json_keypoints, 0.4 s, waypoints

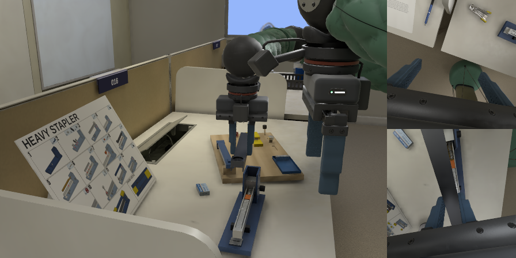R 701 32 199, -1 -1 -100, -100 5 1, 26. L 589 373 310, 0 0 -100, 0 -100 0, 110. Camera 678 847 500, 16 -94 -30, -99 -16 0
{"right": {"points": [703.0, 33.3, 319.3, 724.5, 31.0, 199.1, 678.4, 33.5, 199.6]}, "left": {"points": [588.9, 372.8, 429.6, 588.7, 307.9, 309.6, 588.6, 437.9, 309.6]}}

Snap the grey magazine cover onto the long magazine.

{"right": {"points": [695.1, 75.1, 242.1, 705.3, 72.9, 122.1, 684.9, 74.7, 122.1]}, "left": {"points": [588.7, 371.9, 429.5, 588.6, 307.1, 309.4, 588.5, 437.1, 309.6]}}
